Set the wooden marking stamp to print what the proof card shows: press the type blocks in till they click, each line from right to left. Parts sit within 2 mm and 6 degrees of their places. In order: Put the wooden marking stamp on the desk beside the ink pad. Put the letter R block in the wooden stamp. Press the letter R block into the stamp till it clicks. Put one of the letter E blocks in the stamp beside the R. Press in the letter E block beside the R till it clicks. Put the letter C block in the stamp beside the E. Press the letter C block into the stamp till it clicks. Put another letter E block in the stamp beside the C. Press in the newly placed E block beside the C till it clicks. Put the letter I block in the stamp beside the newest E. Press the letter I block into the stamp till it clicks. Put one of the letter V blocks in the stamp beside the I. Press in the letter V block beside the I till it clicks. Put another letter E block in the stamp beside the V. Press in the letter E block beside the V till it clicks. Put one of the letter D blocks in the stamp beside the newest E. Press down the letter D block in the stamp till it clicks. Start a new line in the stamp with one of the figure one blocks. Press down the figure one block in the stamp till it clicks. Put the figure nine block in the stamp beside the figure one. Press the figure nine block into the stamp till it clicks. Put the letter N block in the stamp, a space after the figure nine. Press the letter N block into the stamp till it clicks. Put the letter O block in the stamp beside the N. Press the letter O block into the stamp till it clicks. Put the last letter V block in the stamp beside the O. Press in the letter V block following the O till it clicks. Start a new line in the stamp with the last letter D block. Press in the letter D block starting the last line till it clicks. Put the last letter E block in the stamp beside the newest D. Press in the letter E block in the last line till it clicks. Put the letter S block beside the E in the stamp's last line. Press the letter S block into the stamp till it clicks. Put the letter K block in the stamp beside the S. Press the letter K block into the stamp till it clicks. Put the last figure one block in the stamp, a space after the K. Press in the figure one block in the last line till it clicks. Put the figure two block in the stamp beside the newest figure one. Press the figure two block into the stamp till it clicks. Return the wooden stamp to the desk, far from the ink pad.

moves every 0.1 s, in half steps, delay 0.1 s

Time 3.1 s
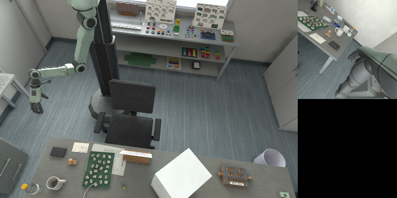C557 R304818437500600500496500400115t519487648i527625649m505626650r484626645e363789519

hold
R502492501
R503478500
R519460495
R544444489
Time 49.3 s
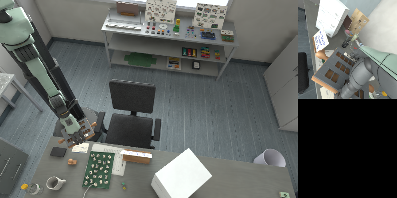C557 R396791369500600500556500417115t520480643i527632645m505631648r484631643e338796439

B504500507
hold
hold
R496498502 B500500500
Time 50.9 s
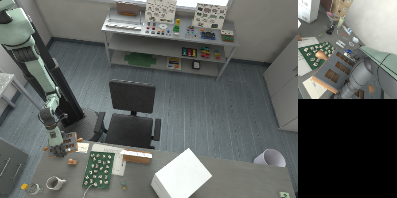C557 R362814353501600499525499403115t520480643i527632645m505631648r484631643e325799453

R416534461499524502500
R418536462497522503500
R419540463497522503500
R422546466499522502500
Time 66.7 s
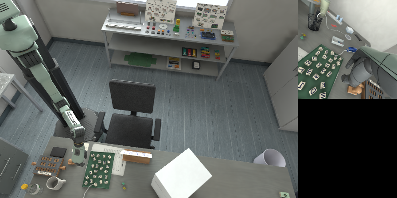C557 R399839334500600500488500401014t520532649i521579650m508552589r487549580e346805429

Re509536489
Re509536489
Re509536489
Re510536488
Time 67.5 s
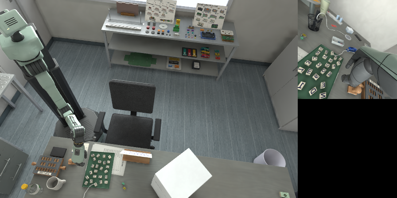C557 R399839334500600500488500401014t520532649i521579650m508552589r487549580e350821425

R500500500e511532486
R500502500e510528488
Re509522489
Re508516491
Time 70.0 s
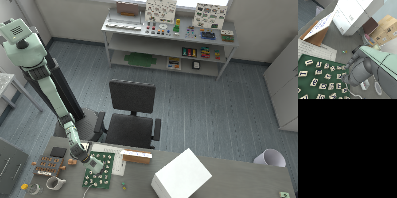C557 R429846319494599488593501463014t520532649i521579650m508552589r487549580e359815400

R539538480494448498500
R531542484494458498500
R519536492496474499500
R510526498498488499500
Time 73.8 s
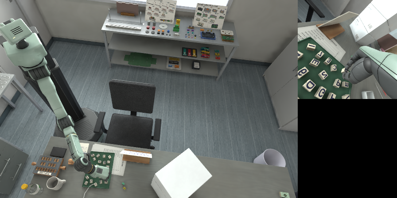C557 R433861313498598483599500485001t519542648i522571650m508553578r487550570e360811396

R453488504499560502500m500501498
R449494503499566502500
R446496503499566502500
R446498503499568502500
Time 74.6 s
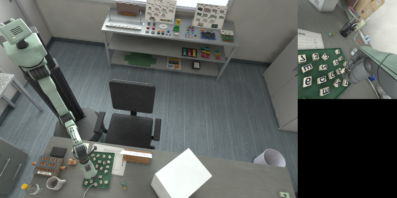C557 R410858314485599493541500409002t519542648i522571650m508554576r487551568e355824412

R446504503500568503500
R445504502500568503500
R444504499500568503500
R446506500500566503500
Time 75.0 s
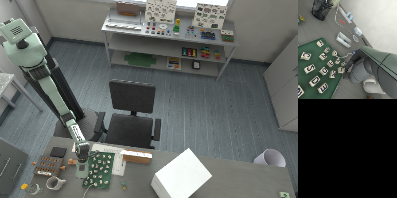C557 R397859315483599502491500400002t519542648i522571650m508554576r487551568e356824412

R448508501500564503500
R450512501500560503500
R458514502500552503500
R463520501502542501500
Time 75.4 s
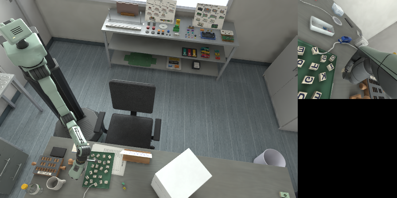C557 R387861315485598509449500414002t519542648i522571650m508554576r487551568e358821408

R474528500502530501500
R484534500502520501500
R492530501502510501500
R497520500
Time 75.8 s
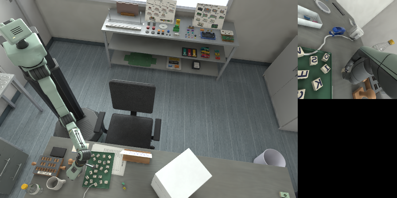C557 R383868316486598512435500424002t519542648i522571650m508554576r487551568e359819405

R500510500
hold
hold
Rt502509498i501491498r500501499
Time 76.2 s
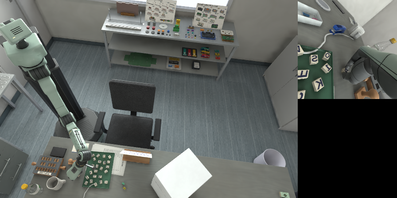C557 R383869316486598512436500424002t519542648i522571650m508554576r487551568e359819406

R500502500t501503499i501497499r500501500
R500500500t500499500i500500499r500499500
Ri500501500r500499501
R500498500
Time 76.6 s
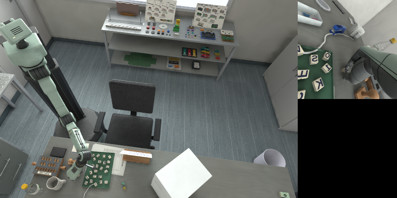C557 R383869316486598512436500423004t519540648i522573650m508554576r487551568e359819406

Rt500499500i500501500
R500496500t500497500i500503500
R500494500t500493500i499506500m500499503r500499503
R500484500i499505500m500497505r500499506
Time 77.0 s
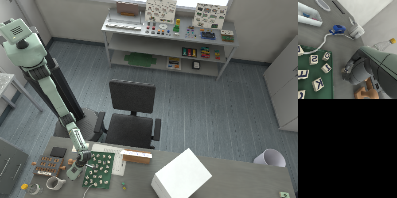C557 R383868315486598512436500423009t519537648i521576650m508554577r487550569e359819405

R500474500500498500500m500499509r500499507
R500462500498484499500t500499500m500500505r500499507
R499456502497470497500m500500504r500499505
R499462504497454495500m500500503
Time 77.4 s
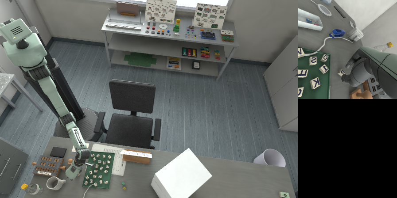C557 R383861315486599509445500416013t519533648i521579650m508552584r487549578e357821408

R500472503498440493500r500500502
R499482502498434493500m500500503
R499490502498434493500m500500503
R497494500499434492500m500501502
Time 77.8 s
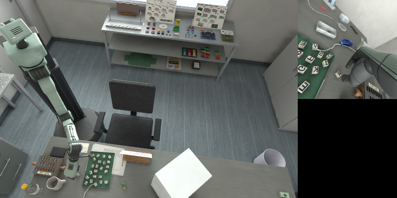C557 R383856316488599501490500401013t519533648i521579650m508551588r487549580e348828415

R497496500502432491500
R498496499502432491500
R498500499502432491500
R498502499505434491500
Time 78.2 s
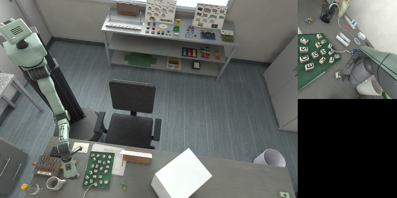C557 R383855315494600498540500409014t519533648i521579650m508552589r487549580e340831416

R497504500505438491500
R498506499505446494500
R500508500504456495500
R500508500504472495500
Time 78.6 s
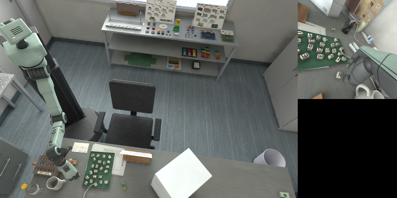C557 R383856315499600499574500433014t519533648i521579650m508553589r487549580e336829411

R500510500503484497500
R500508500
hold
hold
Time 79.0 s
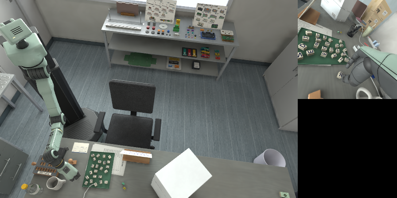C557 R383858315500600500579500438014t519533648i521579650m508553589r487549580e335828409

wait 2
R500510500502496501500
R500524500502494501500
R500538500500494500500
R500548500500494500500
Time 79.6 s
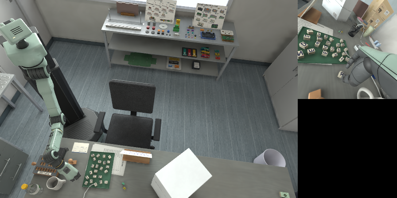C557 R383861315500600500580500440014t519533648i521579650m508553589r487549580e335828409

R500540500500496500500
R500526500
hold
R499502502
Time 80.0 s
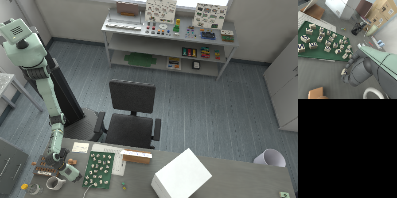C557 R383869315500600501582501442014t519533648i521579650m508553589r487549580e335829410

hold
R500500500
Rt500501500i499499500
Rt500504500i500496500
hold
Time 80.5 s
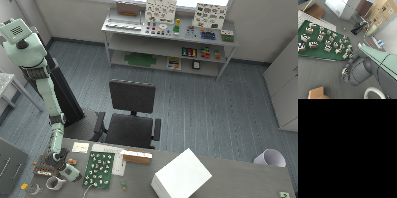C557 R383869315500600500582501442012t519534648i520578650m508553589r487549580e335829410

Rt500504500i500495500
Rt500503500i500495500
Rt500501500i500498500
R498500499t501506498i501494498m500500498r500500498
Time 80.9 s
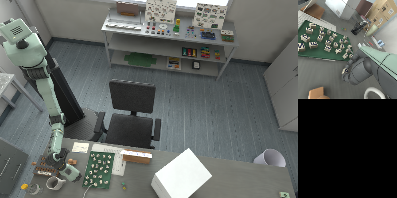C557 R383869315500600500582500442008t519536649i521575651m508553589r487549580e335829410

Rt502511497i502490497m500500496r500500496
Rt501512496i502489496
Rt501512497i502488496m500500496r500500496
Rt501512497m500500496r500500497
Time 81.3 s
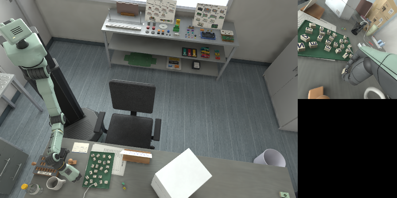C557 R382869315500600500582500442006t519538648i521574650m508553585r487549575e335829410

Rm500500496r500500497
R500498500m500500496r500501497
R500488500
R499472502m500500496r500501497
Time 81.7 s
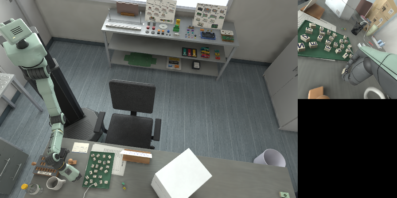C557 R382868315500600500582500442006t519538648i521574650m509553580r487550572e335828410

R489446501500504500500
R475424503500510500500m500501497r500501497
R452414505500520500500
R428418509502530501500
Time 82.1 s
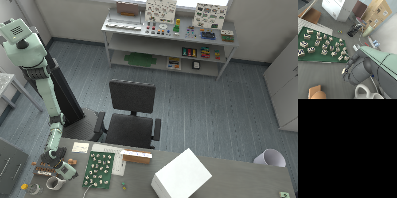C557 R379855316500600500578500438007t519538648i521574650m509553576r487550569e334828409

R409432511502538501500r499501499
R398448513502542501500
R389462514502546501500
R385474515502548501500
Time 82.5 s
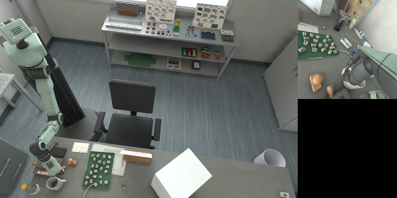C557 R355841319500600500553500415007t519538648i521574650m509554576r486552567e327831413

R383488514502548501500
R382500516502550501500
R382512516502550501500
R385522515502548501500
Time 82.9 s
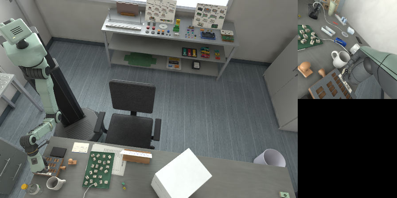C557 R330840322501600500519500402007t519538648i521574650m509554576r486552567e321834420

R392536513500544503500
R402548514500540503500
R424556511500532503500
R449554506500522503500
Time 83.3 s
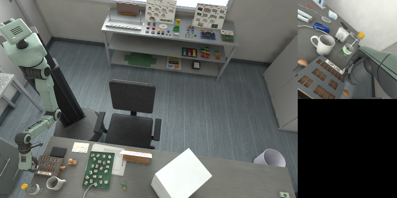C557 R311847324501600500492500400007t519538648i521574650m509554576r486552567e319836426

R473544504500512503500
R489530501
R497516500
hold
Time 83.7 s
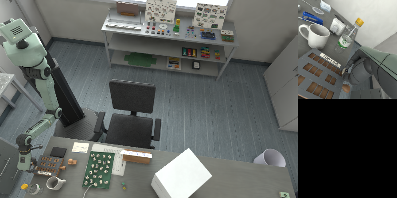C557 R306856325500600501485501401007t519538648i521574650m509554576r486552567e318837431

hold
hold
Rt502512497
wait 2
R500508500500502500500
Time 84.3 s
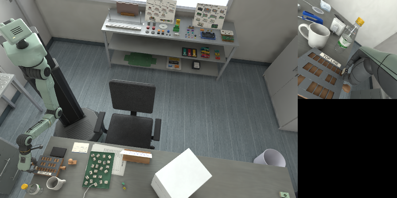C557 R306856325500600500485500401007t519538648i521574650m509554576r486552567e318837431

R501516498
R503518500
R502518501
R500514500
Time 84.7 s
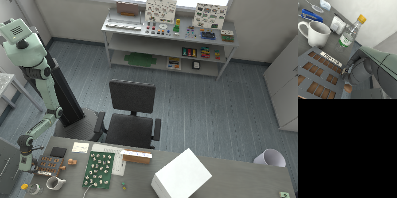C557 R306859325500600501484500401007t520538648i521574650m509554576r486552567e319838432

R500508500
hold
hold
R500500500
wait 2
Rt501506499i500494499
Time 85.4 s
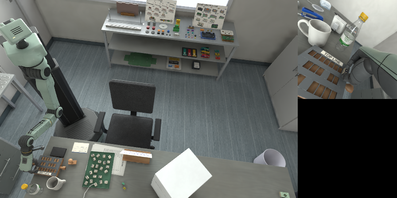C557 R306861325500600500484500401007t520538648i521574650m509554576r486552567e319838433

R500502500t500501500i500499500
Rt500499500i500501500
R500500500
R500498500t500500499i500501500
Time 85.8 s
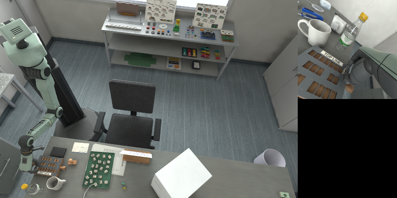C557 R306861325500600500484500401009t519536649i521575650m509554576r486552567e319838433

R500496500t500499500i500501500
R500490500t500498500i500502500
R500482500
R500478503504500498500m500499503r500499502
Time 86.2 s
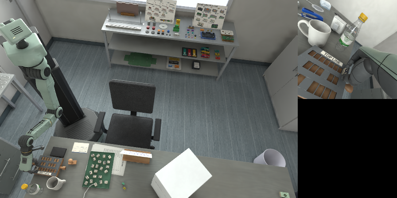C557 R306859325500600500484500401012t519535648i521577650m509554576r486552567e319838432

R499480507508500499500i499501500m500499507r500499506
R500488516511500499500t500499500i499501500m500498509
R502496522512500497500i499501500m499500509r501499507
R501502521510500498500i500501500r501499506
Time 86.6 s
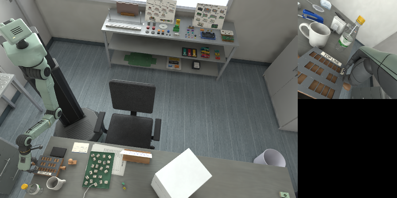C557 R306856328501600507484507402012t519534648i520578650m509552584r486550573e318837429

R500508516m500500503r501498505
R501514508503500500500m500500502r500499503
R502516504503500500500
R500518503506500499500
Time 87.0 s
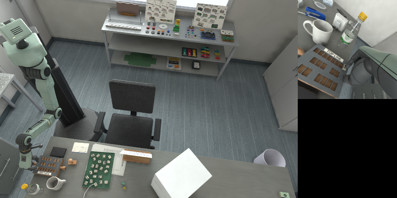C557 R306857331501600510484510402013t519533648i521578650m508552589r487549579e318837430

R502520504
R501520506
hold
Ri500501501
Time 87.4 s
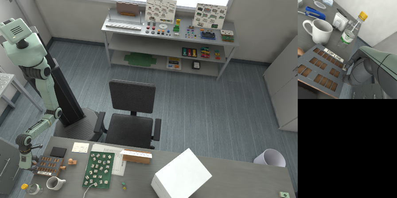C557 R306857330502600510484510402013t519533648i521579650m508552589r487549579e318837430

hold
R501518506i499502501
R502508504503500500500
R500496503
R502484501502500501500
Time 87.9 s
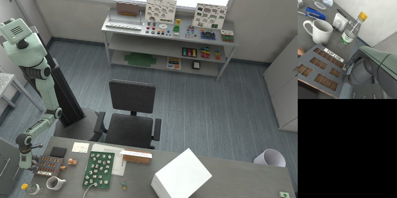C557 R306857331502599510484510402014t519533648i520580651m508552589r487549579e318837430

R504468498500500500500
R523444500500502500500i500499499
R544424499
R575424499499504502500i500499500
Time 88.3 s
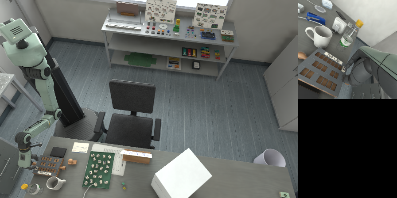C557 R311846331501600509483509402013t519533648i520579650m508552589r487549579e319836425

R600436500497504500500
R614452502497504500500
R620466501498506499500
R624476499498506499500
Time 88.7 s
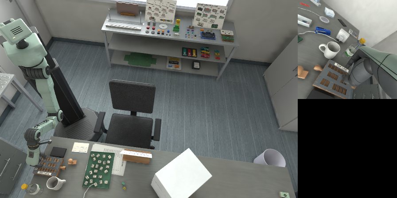C557 R335834331501600507479507403014t519533648i520580650m508552589r487549579e328834420

R624488499497506500500
R624496499497506500500
R624504502497506500500
R624512502496504499500
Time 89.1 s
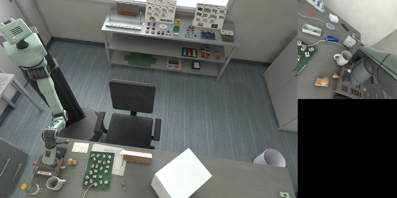C557 R362833331500600505474505404014t519533648i520580650m508552589r487549579e340831418

R621520502496504499500
R620530501497506500500
R617538501497506500500
R610550501496504499500
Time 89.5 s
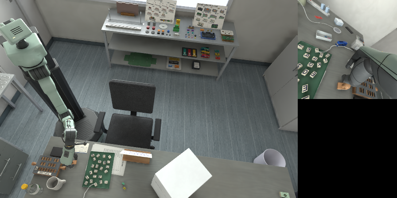C557 R389839331500600502470502405014t519533648i520580650m508552589r487549579e352829418

R600558500496504499500
R577564500
R553560501498502499500
R527546501
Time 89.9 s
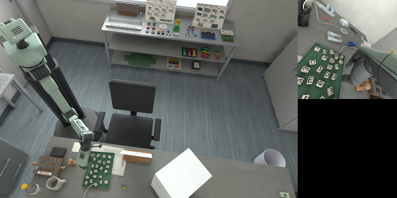C557 R406853331499600501467500406014t519533648i520580650m508552589r487549579e358827420

R508530499
R501516498
hold
hold
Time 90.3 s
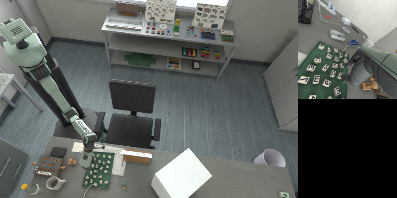C557 R408857331500600500467500406014t519533648i520580650m508552589r487549579e358827420

hold
hold
R499510502
R499522504
R499538504
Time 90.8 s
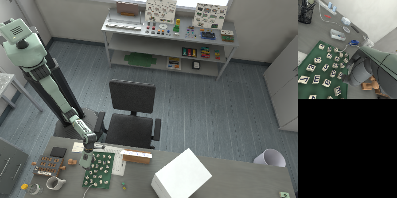C557 R407859332500600500467500406014t519533648i520580650m508552589r487549579e357828421

R500546503498500499500
R500540500
R500526500
R500512500
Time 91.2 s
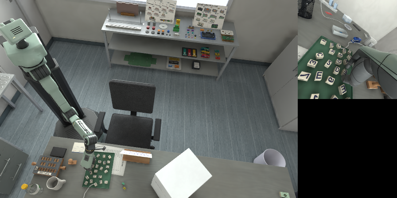C557 R407867332500600500467500406014t519533648i520580650m508552589r487549579e356829423

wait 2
Rt500501501i500497500
Rt501504501i501494500
Rt501505500i501493500
Rt501506500i501493500
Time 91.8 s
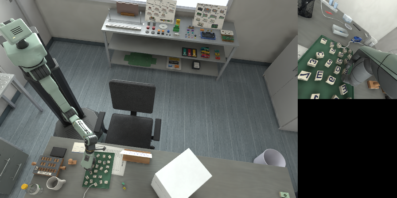C557 R408868332500600500467500406011t519534649i521577651m508552589r487549579e356829423

Rt500503499i500497499
Rt500508498i501493498m500500499r500500499
R499500502t501513496i502488496m500500496r500500496
Rt501514496i502487496
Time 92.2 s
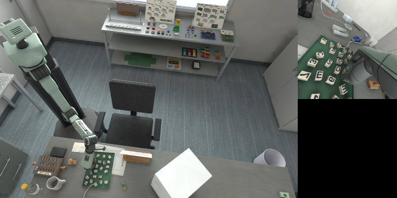C557 R408868332500600500467500406007t519537649i521574651m508552589r487549579e355829423

Rt501514496i502486495m500500496r500500496
Rm500500496r500500497
R500498500i502486496m500500496r500500497
R500486500t502514496m500500496r500501497
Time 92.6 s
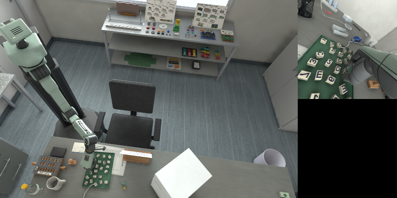C557 R407868332500600500467500406006t519538649i521573650m508553583r487549574e355829423

R496468499
R484440497m500500496r500501497
R468418498500498500500
R443410495502496501500m500501497r500501497
